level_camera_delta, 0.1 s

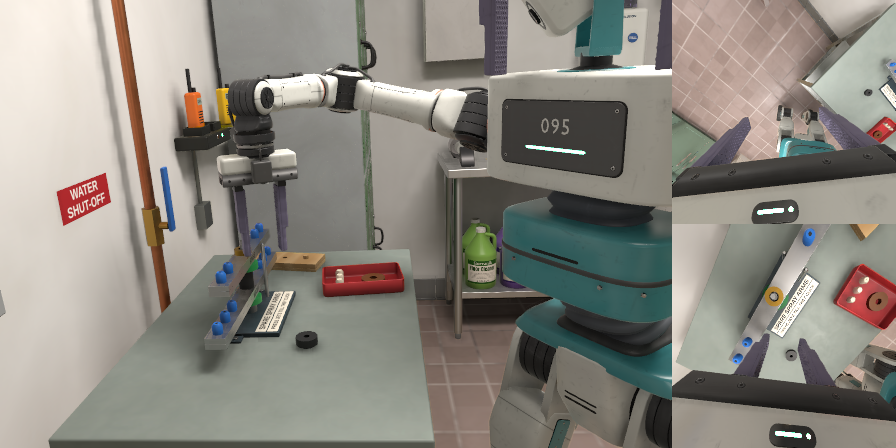R -146 298 939, -1 100 1, 94 0 34, 54. L 197 4 477, 0 100 1, -73 0 69, 128. Base. Camera 459, -2 27 96, 100 6 0

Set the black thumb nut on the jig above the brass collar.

R529528466499472499500 L500500500 B500500500
